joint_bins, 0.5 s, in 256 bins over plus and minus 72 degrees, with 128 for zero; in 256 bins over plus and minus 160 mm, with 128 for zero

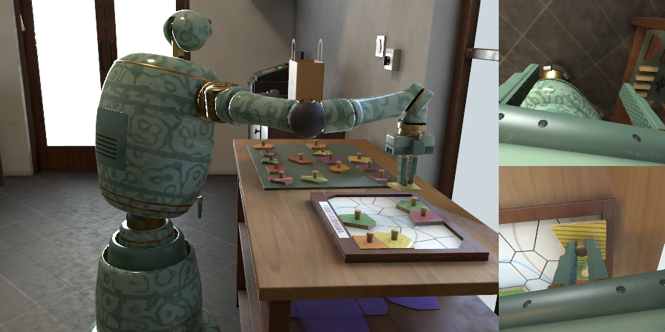R joints 114 98 -88 74 128 -121 -39, 362 -697 874, 0 0 -100, 84 -55 0, 14. L joints 0 -1 3 105 34 -107 71, 348 255 491, -1 0 -100, 65 -76 0, 110. Torso joints 170. Base. Camera -758 -1239 1243, 68 68 -28, 71 -70 2

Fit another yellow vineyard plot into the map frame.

124 128 125 137 117 134 133 1 128 128 128 128 128 128 128 255 128 128 128 128
